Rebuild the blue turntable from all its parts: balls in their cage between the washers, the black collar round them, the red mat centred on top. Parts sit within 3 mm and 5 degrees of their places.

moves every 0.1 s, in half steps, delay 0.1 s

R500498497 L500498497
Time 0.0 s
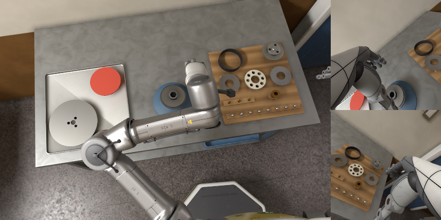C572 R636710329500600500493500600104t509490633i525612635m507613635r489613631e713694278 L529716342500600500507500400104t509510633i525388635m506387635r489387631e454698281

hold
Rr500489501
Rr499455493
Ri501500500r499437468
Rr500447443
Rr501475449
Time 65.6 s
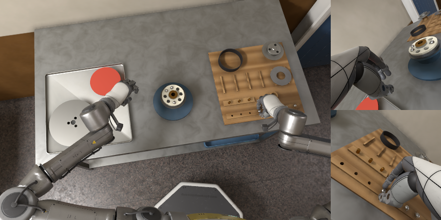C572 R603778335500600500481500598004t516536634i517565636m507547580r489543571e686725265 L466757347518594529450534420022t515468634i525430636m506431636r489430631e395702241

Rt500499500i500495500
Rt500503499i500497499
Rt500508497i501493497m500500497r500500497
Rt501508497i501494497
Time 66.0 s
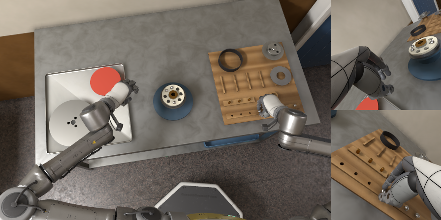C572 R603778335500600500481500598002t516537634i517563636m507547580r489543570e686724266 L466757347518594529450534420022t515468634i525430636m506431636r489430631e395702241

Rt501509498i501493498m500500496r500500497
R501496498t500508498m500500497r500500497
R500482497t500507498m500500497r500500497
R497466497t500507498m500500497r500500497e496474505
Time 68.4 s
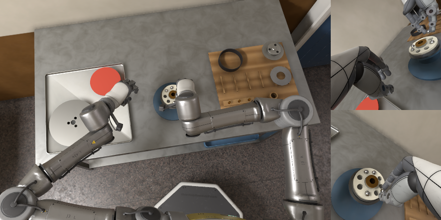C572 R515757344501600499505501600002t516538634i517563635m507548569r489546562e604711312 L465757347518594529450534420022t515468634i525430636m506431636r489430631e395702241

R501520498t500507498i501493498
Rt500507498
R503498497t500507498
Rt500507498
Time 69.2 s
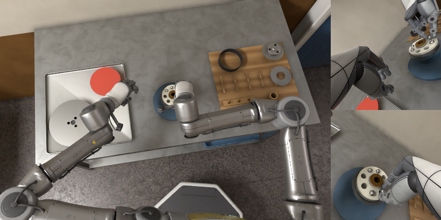C572 R515760344500600500505500600003t516537635i517564636m507548569r489546562e604713312 L466757347518594529450534420022t515468634i525430636m506431636r489430631e395702241

Rt500499499i500501499
Rt500499500
Rt499497500i499503500
Rt499494500i499507500m500500502r500499503
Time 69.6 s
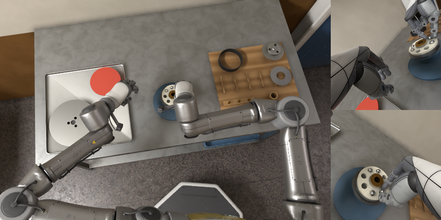C572 R515760344500600500505500600006t516535634i517565635m507548569r489546562e604714312 L466757347518594529450534420022t515468634i525430636m506431636r489430631e395702241

R503496497t499493500i499509500m500497504r500499505
R504484498m500499507r500499506
R508472499m499501505r500499506
R532470496500498500500m499500504
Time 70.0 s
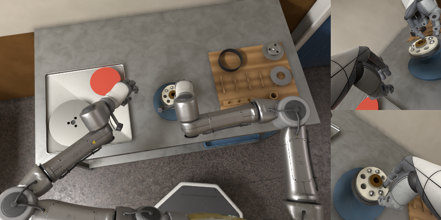C572 R516757345500600500505500600016t515528634i516574635m507546575r489544569e604712312 L466757347518594529450534420022t515468634i525430636m506431636r489430631e395702241

R563478491500496500500m500500502
R593490491500496500500i500499500m500500502r500500501
R607500490500494500500m500500502e605506485
R611508488500492500500m500500502e612510478
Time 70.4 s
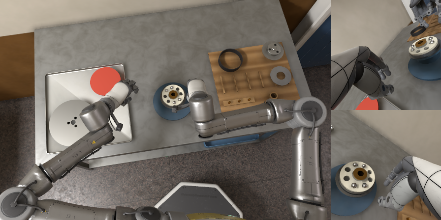C572 R532755343500600501501499600016t515528634i516574635m507546578r489544571e622712310 L466757347518594529450534420022t515468634i525430636m506431636r489430631e395702241

R611510488498492499500m500501502e611508469
R613512489498492499500e611510461
R611512491498492499500
R613510489500492500500m500500501
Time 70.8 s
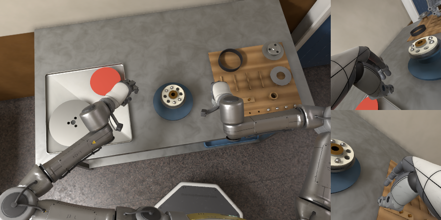C572 R552757342500600501496499600017t515528634i516574635m507547579r489544571e640714305 L466757347518594529450534420022t515468634i525430636m506431636r489430631e395702241

R611510488497492500500
R611510488498490499500
R610510489500490500500e597500422
R611510491500492500500
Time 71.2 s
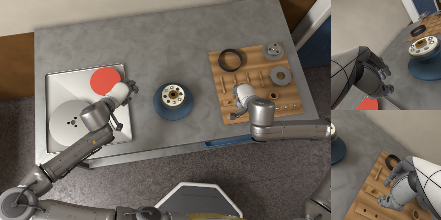C572 R578760339500600500488500599016t515528634i516574635m507547580r489544571e667716288 L466757347518594529450534420022t515468634i525430636m506431636r489430631e395702241

R613512489500492500500
R611518488498492499500
R607522490500494500500
R596530490500496500500
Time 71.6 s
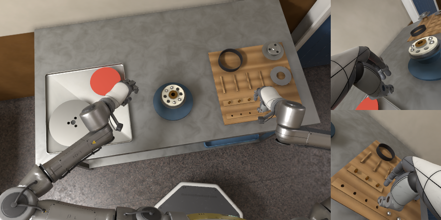C572 R601764337500600500483500599016t515528634i516574635m507547580r489544571e684716268 L466757347518594529450534420022t515468634i525430636m506431636r489430631e395702241

R582540491500496500500
R553546493
R527542497
R508526499500500500500
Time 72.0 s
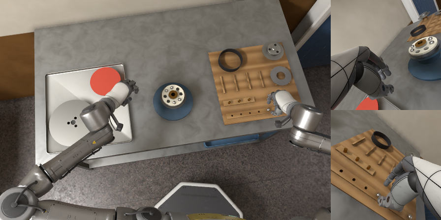C572 R613772336500600500481500598016t515528634i516574635m507547580r489544571e690719258 L466756347518594529450534420022t515468634i525430636m506431636r489430631e395702241

R501508498
hold
hold
R500510497t500502500i500499500
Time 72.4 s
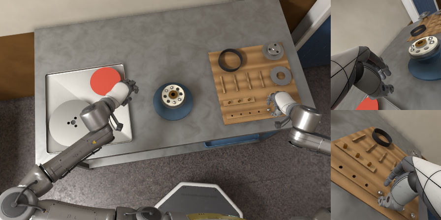C572 R613774336500600500481500598016t515528634i516574635m507547580r489544571e690719258 L466757347518594529450534420022t515468634i525430636m506431636r489430631e395702241

R498522499t501505500i500495500e498508506
R498520499
R501510498t501504500i500495500
Rt501504500i501495500
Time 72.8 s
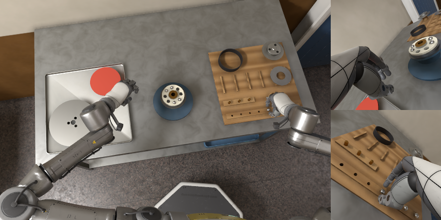C572 R613777336500600500481500598009t516533634i516569635m507547580r489544571e690721258 L466757347518594529450534420022t515468634i525430636m506431636r489430631e395702241

R501500498i501495500
Rt501504500i501495500
Rt500504500i500495500
Ri500495500
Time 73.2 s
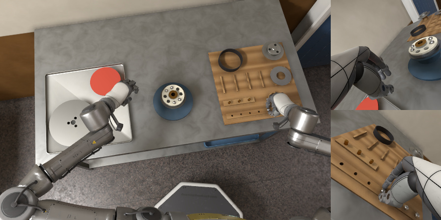C572 R613778337500600500481500598003t516537634i517564636m507547580r489544571e690721258 L466757347518594529450534420022t515468634i525430636m506431636r489430631e395702241

Rt500501499i500498499
Rt500505498i501494497m500500498r500500498
Rt500507498i501493497m500500496r500500497
Rt500507498r500500497
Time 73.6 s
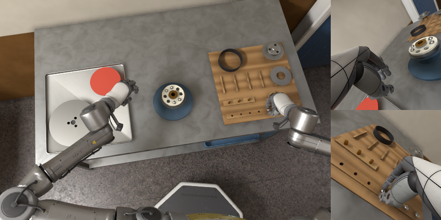C572 R613778337500600500481500598002t516537634i517562635m507547578r489544569e690721258 L466757347518594529450534420022t515468634i525430636m506431636r489430631e395702241

R500496497t500507498m500500497r500500497
R500482497500498500500t500507498m500500497r500500497
R496464499t500506498m500500497r500500497
R477444499500496500500t500506498m500500497r500500497
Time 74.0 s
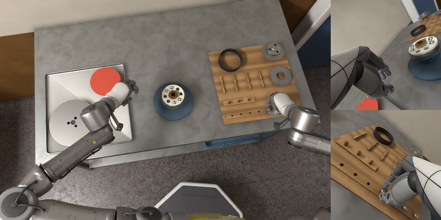C572 R613774337500600500480500598001t516537634i517562635m507547574r489544566e690719258 L466757347518594529450534420022t515468634i525430636m506431636r489430631e395702241

R455434500500494500500t500506498m500500497r500501497
R425438504500492500500
R403452505500490500500t500507498m500500497
R390468505500490500500t500507498m500501498r500501499e438498589
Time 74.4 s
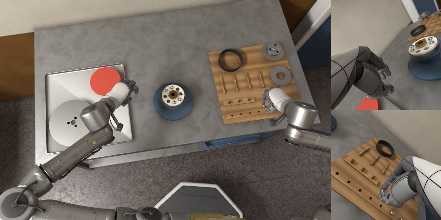C572 R601763337500600500476500597001t516537634i517562635m507547572r489545563e686716264 L466756347518594529450534420022t515468634i525430636m506431636r489430631e395702241

R387478505500490500500t500506498e430500590
R385484504500488500500t500506498e425500586
R385486504500486500500t500506498
R385486504500486500500t500507499
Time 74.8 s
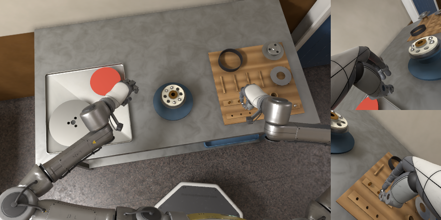C572 R577759339501600500468500595002t516537634i517562635m507548570r489545562e672715283 L466757347518594529450534420022t515468634i525430636m506431636r489430631e395702241

R385486504500486503500t500507499
R387486505500488503500t500507498
R387486505502488501500t500507498e405496558
R387486505502488501500t500506498e400490551
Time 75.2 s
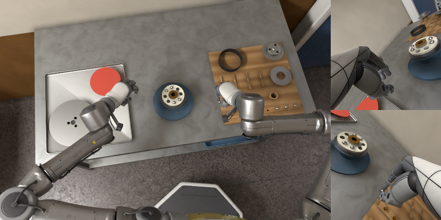C572 R553757340500600499459501591002t516538634i517562635m507548570r489545562e654715298 L466757347518594529450534420022t515468634i525430636m506431636r489430631e395702241

R388486504502486501500t500506498e402488542
R388486504502488501500t500506498
R387486505502488501500t500506498
R387486505503490503500t500506498
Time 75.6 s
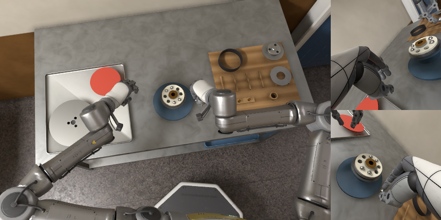C572 R526754341501600499450501587002t516537634i517562635m507548570r489545562e627712309 L466757347518594529450534420022t515468634i525430636m506431636r489430631e395702241

R390490505503490503500t500507498
R404502504502492501500t500507498
R422518504t500506498
R456530502502498504500t500506498
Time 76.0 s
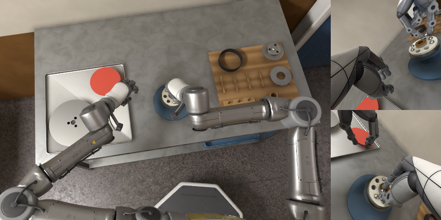C572 R505755342502600499445502584002t516537634i517562635m507548570r489546562e608713312 L465757347518594529450534420022t515468634i525430636m506431636r489430631e395702241

R487532499t499506498e490518502
R506520500t499507498e504512501
R506506500502500501500t499507498
Rt499507498
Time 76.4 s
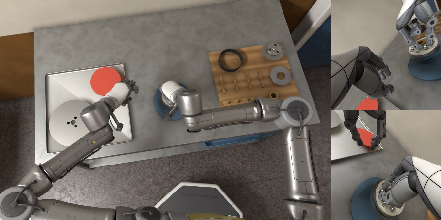C572 R503759343500600500445500584002t516537634i517562635m507548570r489546562e607715312 L466756347518594529450534420022t515468634i525430636m506431636r489430631e395702241

Rt499507498
Rt500505499i501496499
Rt500502500i500499500
R503498497t500499500i500501500
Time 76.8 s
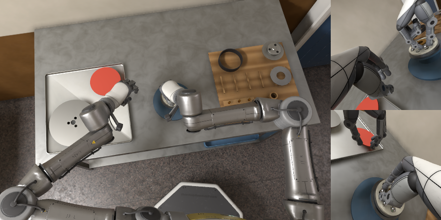C572 R503760343500600500445500584002t516537634i517563635m507548570r489546562e607715312 L465757347518594529450534420022t515468634i525430636m506431636r489430631e395702241

hold
R501500498t500499500i500501500
Rt500499500i500501500
Rt499497500i499504500m500500502r500499501
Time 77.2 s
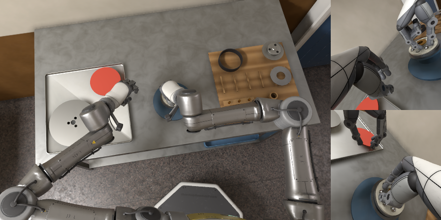C572 R503760343500600500445500584004t516536634i517564635m507548570r489546562e607715312 L466757347518594529450534420022t515468634i525430636m506431636r489430631e395702241

Rt499493500i499508500r500499505
R503494497t499493500i499508500m500497505r500499506
R503484497m500498505r500499506
R507472498i500503500m499500503r500499504
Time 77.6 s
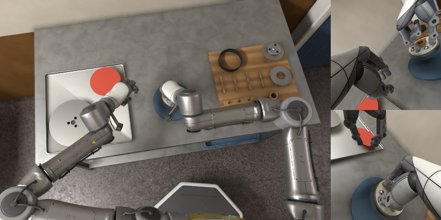C572 R503759343500600500445500584014t515529634i516572635m507546575r489544568e607715312 L466757347518594529450534420022t515468634i525430636m506431636r489430631e395702241

R532470496500502500500m499500502r500499503
R562474496500504500500m500500502r500500502
R589488495500506500500m500500502
R603500494500508500500m500500503
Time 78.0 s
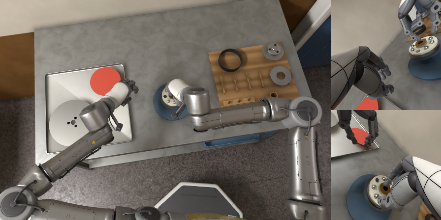C572 R514754342500600501447499585016t515528634i517574635m507546577r489543571e617713311 L466757347518594529450534420022t515468634i525430636m506431636r489430631e395702241

R610506492498510499500e594508481
R612508494498510499500m500501502e597500473
R612508494498510499500
R612508494498510499500
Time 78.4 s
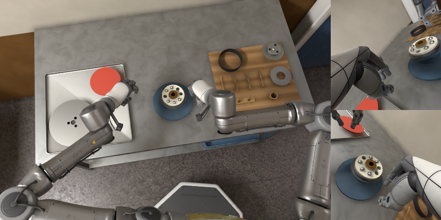C572 R537756342500600501453499588016t515528634i517574635m507547580r489544571e638714305 L466757347518594529450534420022t515468634i525430636m506431636r489430631e395702241

R612508494498512499500
R612510494498512499500
R612510494498512499500
R612510494498512499500
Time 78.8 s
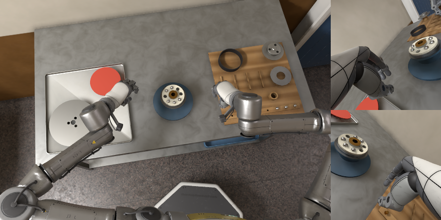C572 R557758341500600500460499592017t515528634i517574635m507547580r489544571e652715299 L466757347518594529450534420022t515468634i525430636m506431636r489430631e395702241

R612508494498512499500e585498436
R612508494500512500500e579496431
R612508494500512500500e576492425
R612510494498510499500
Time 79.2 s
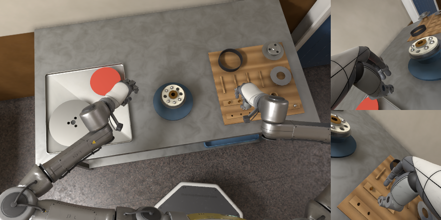C572 R583760340499600501469499595017t515528634i517574635m507547580r489544571e674715281 L466757347518594529450534420022t515468634i525430636m506431636r489430631e395702241

R610508492498510499500
R610510492498510499500
R609514494500510500500
R607520495500510500500
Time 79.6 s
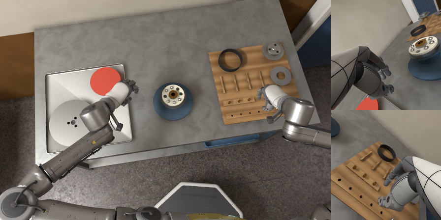C572 R605762339500600500475500597017t515528634i517574635m507547580r489544571e687714264 L466757347518594529450534420022t515468634i525430636m506431636r489430631e395702241

R597530495500508500500
R579540494500506500500
R551544496
R525540498
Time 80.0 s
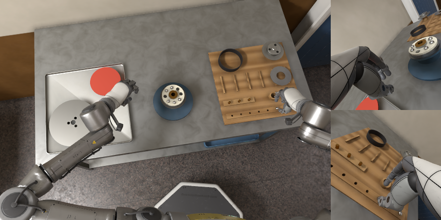C572 R622770338499600500480500598017t515528634i517574635m507547580r489544571e693715252 L466756347518594529450534420022t515468634i525430636m506431636r489430631e395702241

R507526498501502498500
hold
R500500497
hold
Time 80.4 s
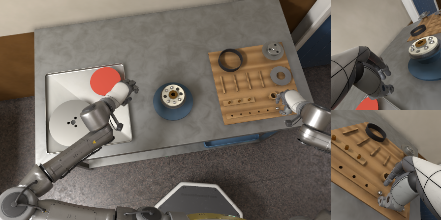C572 R623774338500600500481500598017t515528634i517574635m507547580r489544571e693717251 L466757347518594529450534420022t515468634i525430636m506431636r489430631e395702241

R500500497t500501500i500499500
R500510497t501504500i500496500
R498520499e496504507
R500520500t501504500i500496500e496504507
R501510498t501503500i500496500e500506503
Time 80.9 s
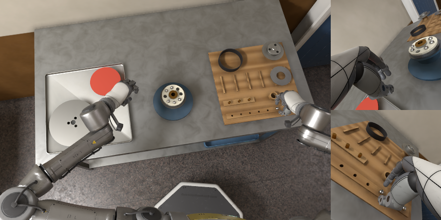C572 R623776338500600500481500598012t515531634i517571635m507547580r489544571e693717251 L466757347518594529450534420022t515468634i525430636m506431636r489430631e395702241

R503504497500500500500t500503500i500496500
R501500498t500503500i500495500
Rt500503500i500495500
Rt500503500i500495500
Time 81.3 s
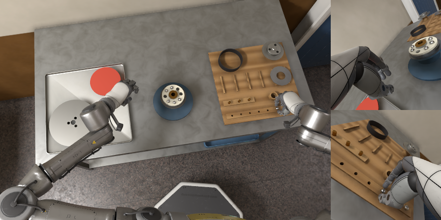C572 R623778338500600500481500598005t516535634i517566636m507547580r489544571e693718252 L466757347518594529450534420022t515468634i525430636m506431636r489430631e394702241

Rt501503500i501495500
Rt500499500i500499500
Rt500504499i501495498m500500499r500500499
Rt500506498i501493497m500500496r500500497
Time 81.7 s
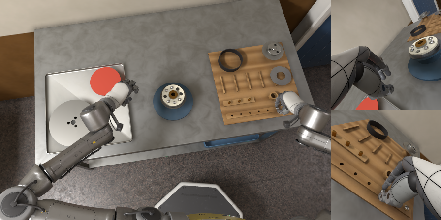C572 R623778338500600500481500598003t516536634i517563636m507547580r489544571e693718252 L466757347518594529450534420022t515468634i525430636m506431636r489430631e394702241

Rt500506498
R500496497t501507498i501493498m500500497r500500497
R500482497t500507498m500500497r500500497
R496462499500498500500t500507498m500500497r500500497
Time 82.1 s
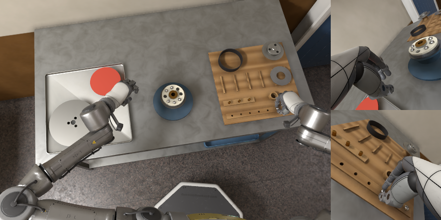C572 R623777338500600500481500598002t516537634i517562635m507547576r489544568e693717252 L466757347518594529450534420022t515468634i525430636m506431636r489430631e394702241

R476442503500496500500t500507498i501494498m500500497r500500497
R452432506500494500500t500507498m500500497r500501497
R424438511500492500500
R403452514500490500500t501507498m500500497r500501498
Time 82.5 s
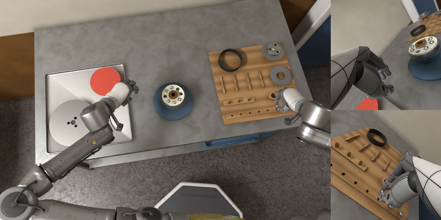C572 R616766339500600500478500597002t516537634i517561635m507548572r489544564e690714258 L466756347518594529450534420022t515468634i525430636m506431636r489430631e394702241

R389468518500490500500e447502592
R386478518500488500500
R386484518500488500500
R386484518500488500500
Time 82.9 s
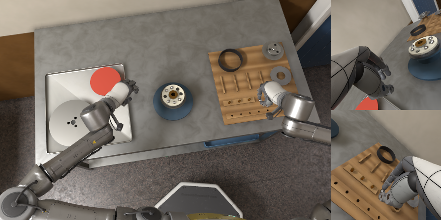C572 R593760343500600500470500595002t516537634i517562635m507548570r489545562e677714277 L466757348518594529450534420022t515468634i525430636m506431636r489430631e395702241

R386486518502488501500
R385486517502486501500e419498575
R388486516502486501500
R388486516502486501500
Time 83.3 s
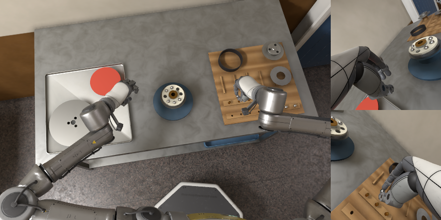C572 R569757347500600499461501592002t516537634i517562635m507548570r489545562e660714293 L466757347518594529450534420022t515468634i525430636m506431636r489430631e395702241

R388488516502488501500
R386486518502488501500
R389486518502488501500
R389486518502488501500e399490540
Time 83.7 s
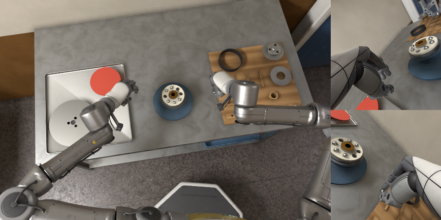C572 R545755351501600499453501588002t516537634i517562635m507548570r489545562e640714305 L466757347518594529450534420022t515468634i525430636m506431636r489430631e395702241

R388486516502490501500
R389490518503492503500
R402504515503492503500
R423520513
